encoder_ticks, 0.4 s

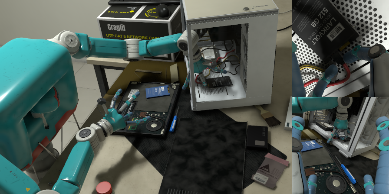R joints 65 26 -79 115 145 34 32, 386 150 147, 38 92 5, 82 -31 -48, 126, tips 0 -73 123, 72 0 123, 0 72 123, -72 0 123. L joints 41 53 -10 85 47 -99 126, 557 482 42, 24 12 -96, 41 -91 -1, 17, tips 0 15 111, 94 0 110, 0 -15 111, -90 0 114. Torso joints 276. Camera 906 -751 936, -37 72 -59, 92 36 -14
2784,2340,1147,3358,3697,2429,2413,126,0,-73,123,72,0,123,0,72,123,-72,0,123,2514,2648,1939,3017,2580,918,3483,17,0,15,111,94,0,110,0,-15,111,-90,0,114,276

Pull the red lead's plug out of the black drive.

2784,2340,1147,3358,3697,2429,2413,126,0,-73,123,72,0,123,0,72,123,-72,0,123,2512,2645,1937,3012,2576,925,3481,17,0,15,111,97,0,108,0,-16,111,-94,0,110,276
